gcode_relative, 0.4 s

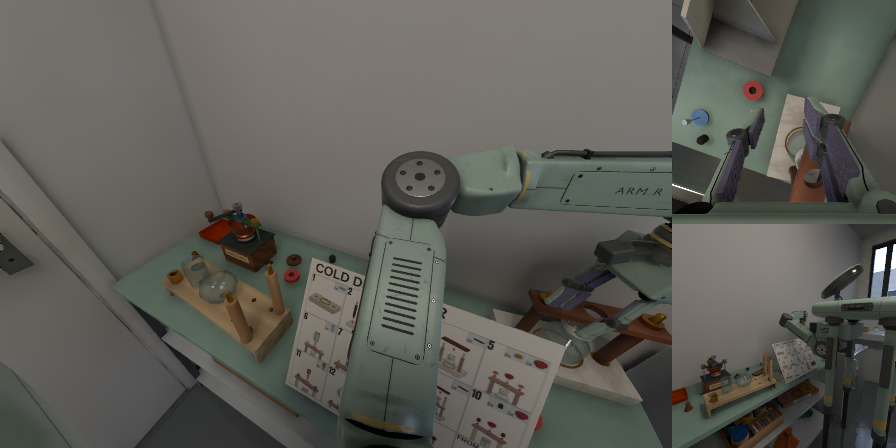R 610 -226 1007, -9 23 -97, 93 37 1, 44. Base. Camera 234 39 1347, 73 36 -57, 44 -90 0

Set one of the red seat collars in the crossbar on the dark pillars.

G91 G1 X-56.1 Y-4.6 Z-73.9 A3.2 B1.1 C1.5 S86.8
